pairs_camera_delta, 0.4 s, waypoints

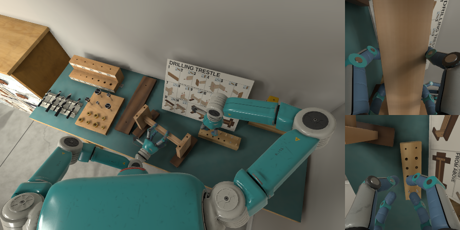R 175 57 913, 6 44 90, 96 -28 7, 29, tips 0 -17 123, 17 0 123, 0 26 124, -24 0 123. L -52 84 1006, 59 -73 33, -60 -68 -42, 78, tips 0 48 123, 44 0 123, 0 -43 122, -49 0 122. Base. Camera 1025, -7 -44 -90

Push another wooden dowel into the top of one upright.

R: position x=+61 y=+6 z=+52 rotation rx=+0.2 ry=-1.8 rz=-3.8 grip=-18 thumb thumb_x=+0 thumb_y=+9 thumb_z=-4 index index_x=-13 index_y=+0 index_z=-6 middle middle_x=+0 middle_y=-17 middle_z=-6 ring ring_x=+17 ring_y=+0 ring_z=-6 | L: position x=+0 y=-1 z=+0 rotation rx=+0.2 ry=-0.1 rz=-0.1 grip=-15 thumb thumb_x=+0 thumb_y=-44 thumb_z=-15 index index_x=-60 index_y=-4 index_z=-36 middle middle_x=+8 middle_y=+57 middle_z=-39 ring ring_x=+54 ring_y=-3 ring_z=-26 | base forward=+0 left=+0 turn_left=+0.0
